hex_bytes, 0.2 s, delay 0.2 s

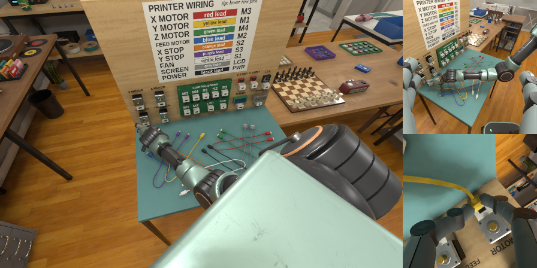R -261 687 563, -33 65 68, -88 -48 3, 24, tips 0 -3 142, 12 20 149, -12 57 147. L -352 191 113, 70 29 65, 68 0 -73, 126, tips 0 75 145, 12 -74 147, -12 -74 147. Base. Camera 746, 0 78 62, 100 0 0

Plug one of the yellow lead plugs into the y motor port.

7CB81482E75D8F97BEEDE8008008008008008008008008007FF8027FC800800800000800800800800800800800800800800800800
